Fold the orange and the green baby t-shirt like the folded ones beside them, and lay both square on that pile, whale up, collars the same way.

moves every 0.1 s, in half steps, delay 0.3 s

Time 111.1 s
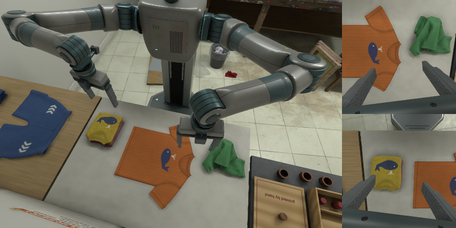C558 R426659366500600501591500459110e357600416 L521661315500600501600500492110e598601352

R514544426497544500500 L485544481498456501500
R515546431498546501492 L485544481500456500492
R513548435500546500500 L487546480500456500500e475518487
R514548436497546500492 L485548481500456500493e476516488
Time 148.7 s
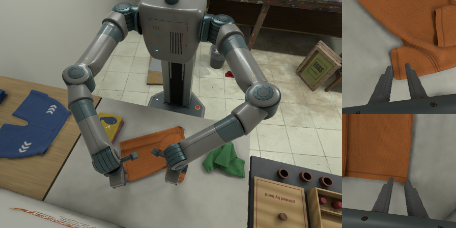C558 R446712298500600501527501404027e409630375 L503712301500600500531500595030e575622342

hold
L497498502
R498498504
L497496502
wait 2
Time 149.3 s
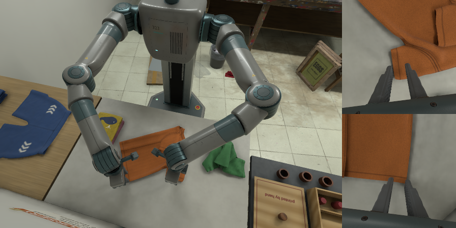C558 R446712298500600500527500404027e409630375 L503712301500600500530500595030e574622342

hold
R500502503 L500502503
R501506504 L501508504
R502514506 L502514506
R504518505 L503518508
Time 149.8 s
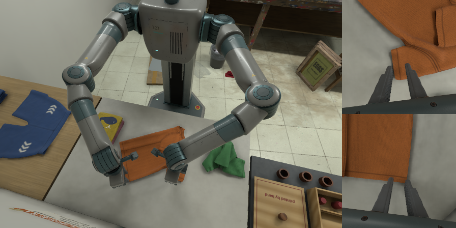C558 R445712298500600500527500404027e409630375 L502712301500600500530500595030e574622342

R504520505 L503520508
R504520505 L502522509
R502518506 L502518509
R502514506 L500514507
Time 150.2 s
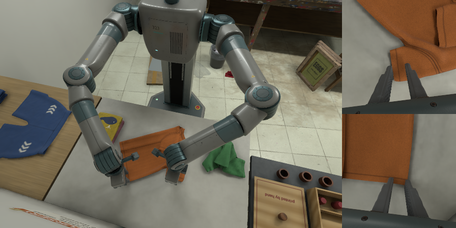C558 R446715299500600500527500404027e409631375 L503715301500600500530500595030e575623342

R499508506 L501506504
hold
hold
hold
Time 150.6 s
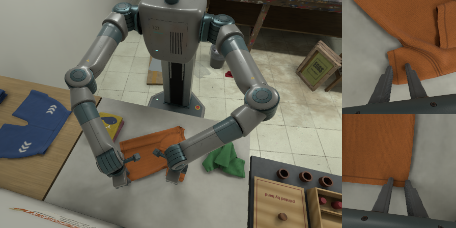C558 R446718299500600500527500404027e410633375 L503718302500600500530500595030e575625342

R498502504500500500497 L500500503500500500496
R499502506500500500492 L500500503502500499492
hold
R499502506500500500497 L498502501500500500496
R498502507
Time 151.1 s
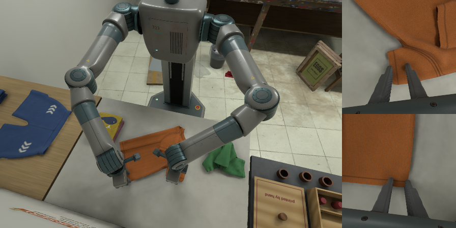C558 R446718299500600500527500404024e410633375 L503718302500600500530500595029e575625342

R498502507500500500495 L500502503500500500496
R498502507
R498502507500500500494 L500502503500500500496
R498502507500500500494
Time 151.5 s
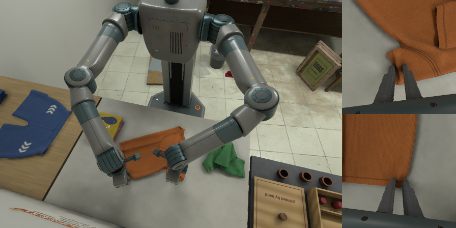C558 R446718300500600500527500404016e409633375 L503718302500600500530500595018e575625342

R498504507 L501502502500500500497
R498504507
L501502502500500500503
hold
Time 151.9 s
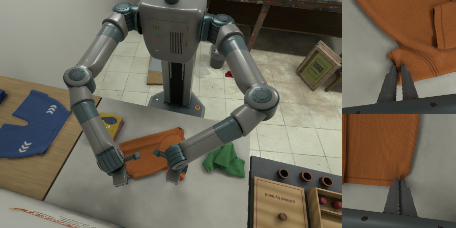C558 R446718300500600500527500404003e408633375 L503718303500600500530500595011e575625342

L500502503499500498495
L500502503499500498495
hold
hold
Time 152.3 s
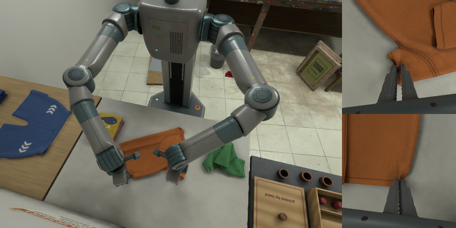C558 R446718301500600500527500404003e408633375 L503718302499600500530500595010e575626342

hold
L500502503502500499490
hold
hold
hold
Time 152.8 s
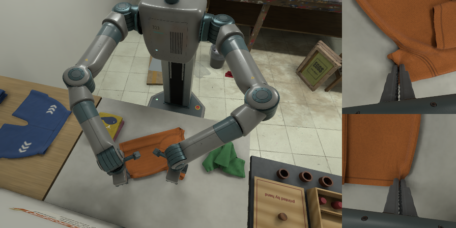C558 R446718301500600500527500404003e408633375 L503718302500600499530501595004e575625342

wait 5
L498500501
R498502504499500498500 L500496503498498501500
R498500504 L500492503
R498496504 L500486503497496502500
R498494507498500497500 L498478504497496502500
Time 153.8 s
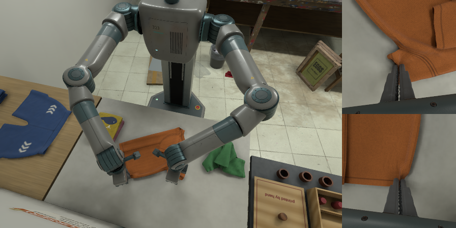C558 R446718301500600500527500404003e407633375 L503718302500600500530500595004e575625342

R498490507 L498474504495494504500
R496486505496500495500 L498470507495492504500
R499484506496500495500 L497466510495492504500
R498484507495500494500 L498464511492490503500
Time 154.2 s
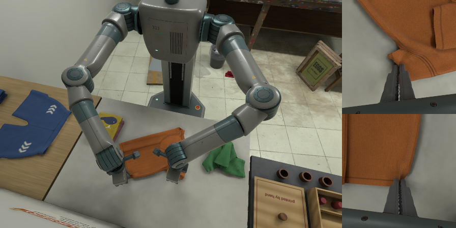C558 R446718301501600499527499404003e405633376 L503716303499600498528502596004e577624342

R498484507494500495500 L498462514492490503500e511474504
R496484508491500494500 L497462520491486504500
R497482510491500494500 L495460524489484506500
R496482511490500493500 L495460529488484507500
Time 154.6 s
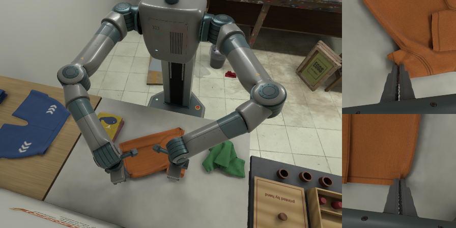C558 R446716302504600497527496404003e402632377 L503711304497600495524505597004e579621343

R497482512490500493500 L494462535488484507500
R497486512488500491500 L495466539488484507500
R497488512488500491500e465496517 L493470540486482505500
R497490512488498491500e465494519 L490476540486480505500
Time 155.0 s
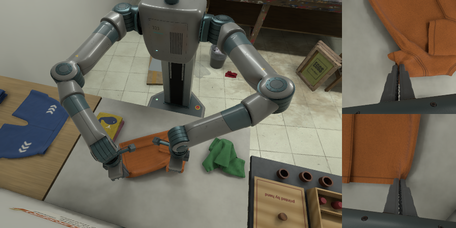C558 R445713303507599492526490404003e396630380 L502704307495599488515513598004e583616345

R495490514488498494500e465494519 L489482541488480507500
R497492515487498492500 L489486541488480507500
R498490514487500492500 L490488543488480507500
R497492512487500492500 L490490543488478507500
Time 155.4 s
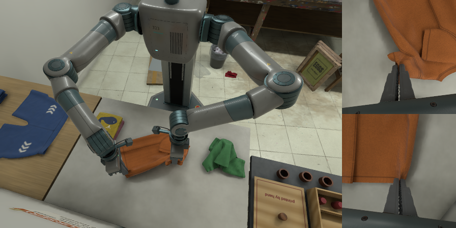C558 R445711305512598484526481405003e386628385 L501699314493597478502522598004e587611346

R497494512487500492500 L488494544486478508500
R495498514488500494500 L488498544486478508500
R497498515488500494500 L488504544488478507500e474502492
R498500514486500495500 L488508544489478506500
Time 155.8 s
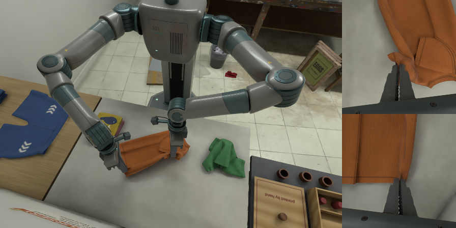C558 R444710307516596476525472407003e380628389 L499697322492595470489529595004e586610346

R497502512486500495500 L490514543488478504500
R497504512486500495500 L489518541488480504500
R497504512486500495500 L489522538486480505500
R500506513488498497500 L491524537489480506500
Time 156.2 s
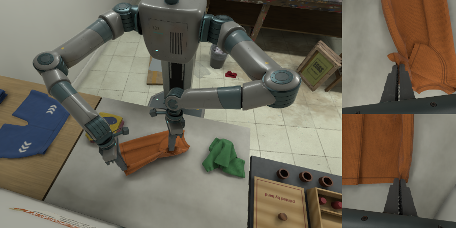C558 R443710309519593468524464410003e374629393 L497698329492592461475536590004e582611345

R500506513490498497500 L492526536490482507500
R500506510490500497500 L493528533493482508500
R499506508493500498500 L493532530493484508500
R498508507493500498500 L493532528495486506500
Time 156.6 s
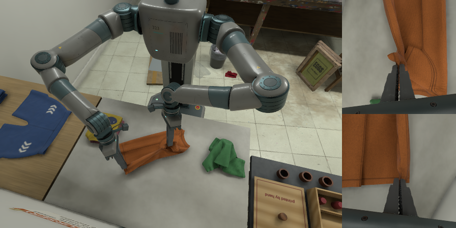C558 R443711311522590461524457413003e370631396 L495702336495589454463541583004e575616343

R499508508494500499500 L495530524494488505500
R500508507494500499500 L496528518495490504500e474526495
L497524515495492504500e479522496
R501502504497500500500 L498518511497494502500e488518497
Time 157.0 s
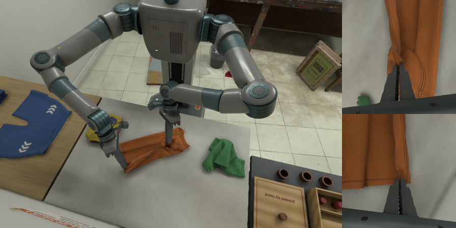C558 R442712312523587457523452415003e368633399 L494708341495587450454542578004e569623341

R500502503 L500512510500494503500
hold
L500500503
hold
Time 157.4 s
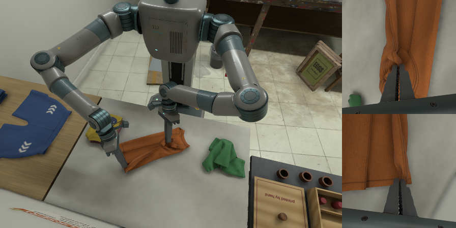C558 R442714312523586455523450416003e367634399 L493712343496585448449543574004e566626341

hold
hold
hold
L502500503
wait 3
R501496504499500498500
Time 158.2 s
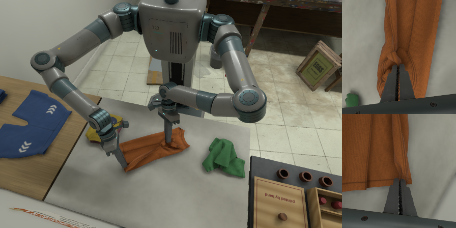C558 R442714312523586455523450416003e367634399 L493713343496586448448543574004e566627341

R499494508497500500500 L502498499
R498492514496500498500
R496492518494500499500 L503496498
R496492521494500499500 L503496498
R496492521494500499500 L502498496
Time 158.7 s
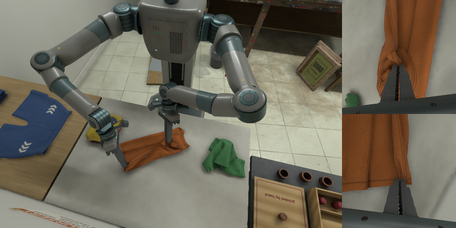C558 R442713313524586454523449417003e366634400 L493713343496586448448543574004e566627341

R494494522494500499500 L502498496
R494496522493500498500 L502498496
R494500522 L502498496
R494502522496500498500 L502500496
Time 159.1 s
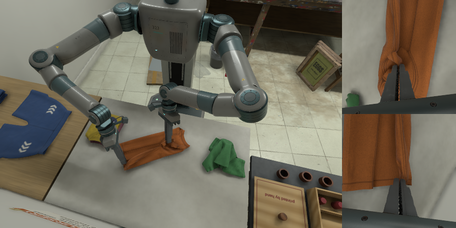C558 R441712317524584451523446419003e362635404 L494713342496586448448543574004e567627341

R496502521494500499500 L502500496
R496504521494500499500 L505502496
R496502518494500499500 L503500498
R498502514 L503500498
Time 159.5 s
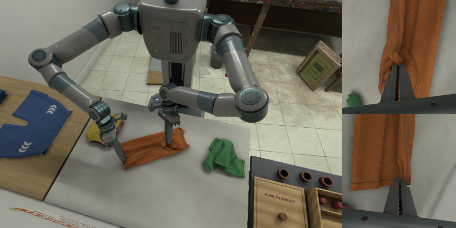C558 R440713320525582449522443420003e359637407 L494713341496586448448543574004e568627341

R499502508
hold
hold
hold
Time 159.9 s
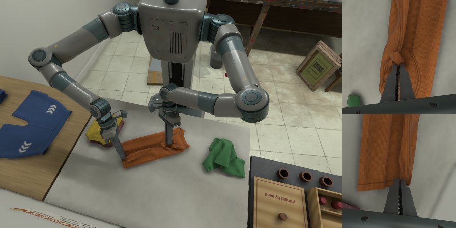C558 R439713323525581447522441422003e357638410 L494713341496586448448543574004e568627341

R501496502500500500509 L501498502500500500510
R501494502499500498517 L501496502500500500516
hold
R501496502500500500504 L501496502498500501504
R501494504 L498496504
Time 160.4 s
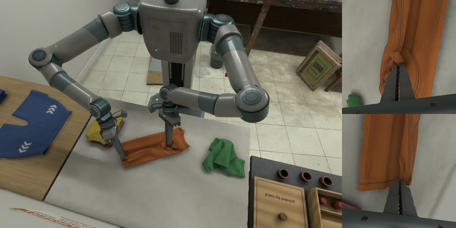C558 R439714323526581447521442422020e357638410 L494713341496586448448542574020e568627341

R500492507 L496496508
R500492510 L492496513
R498490514 L489496518
R498488517 L483496523
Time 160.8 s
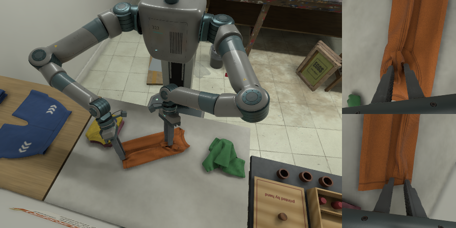C558 R439713323526581447521441422024e357638410 L494713341496585448448543574024e568627341

R496486521 L477496530
R495482524 L473494533
R494478525e494496509 L474492535e452498499
R494472525e488480514 L474482535e451490502
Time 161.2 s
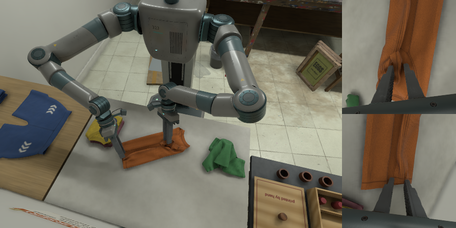C558 R438712325526581447521441422024e356637412 L492712343496585448448543574024e565627341

R495468524e488478514 L476474531
R496462521e488474514 L478462527
R499464518e493476508 L483456523
R500466513 L488452517
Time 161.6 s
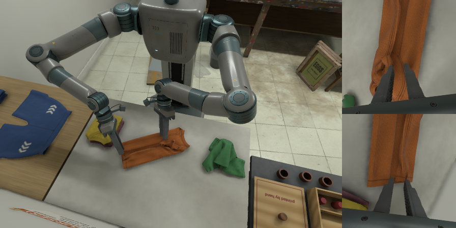C558 R437708329526581447521441422024e353634415 L487710349496585448448543574024e555626340

R500470510 L492454513
R502478506 L498466507
hold
R501496502
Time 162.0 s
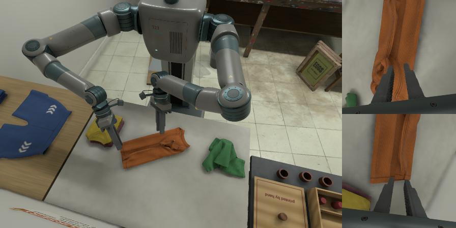C558 R436702332526581447521441422024e352630417 L483703353496585448448543574024e552621341

hold
hold
hold
hold
R504498502
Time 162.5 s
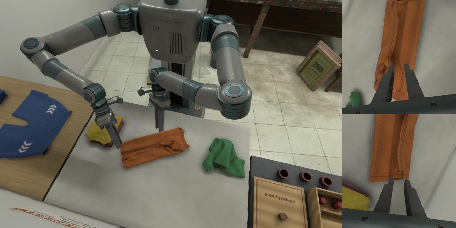C558 R436700332526581447521441422024e351630417 L483700353496585448448543574024e552620341

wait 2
L504498499502502499500
L508498497506504498504
L513498490510506497500
L519498485514508499504
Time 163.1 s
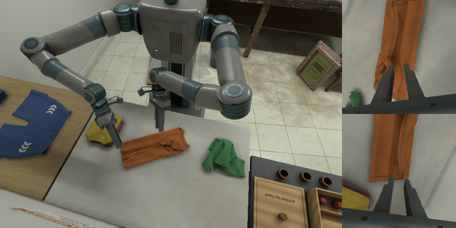C558 R437700332526581447521441422024e352630417 L483700353496585448448543574024e552620341

L523498480520510500500
L526500478523512500504
L527500477526512498500
L529502478526514498504
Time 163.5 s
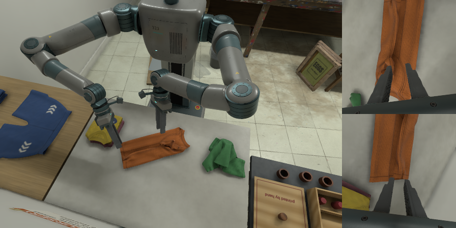C558 R436700332526581447521441422024e352630417 L486700351495589455452537580032e560619341

L526502478527514499500
L525502481527514499504e558498511
L524502482529514498500
L524504482526514498500
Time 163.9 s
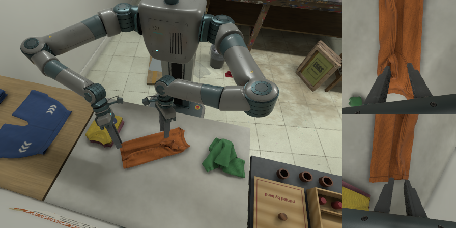C558 R437700332526581447521441422024e352630417 L490701347493595471459524588040e574618342

R501498502 L522512483524514499500
L523520485520512500500
L520528487516512501500
L516534491514510502500
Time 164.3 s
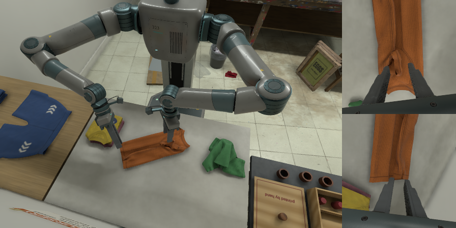C558 R437700332526581447521441422024e352629417 L494702343493599487467509594044e582619344

L509536496
L504536499
L501532502
L501528502
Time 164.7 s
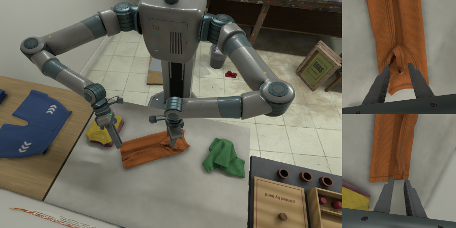C558 R437700332526581447521441422024e352629417 L497708341491600497473500596044e586623345

L501520502500500500500
L501514502
hold
hold
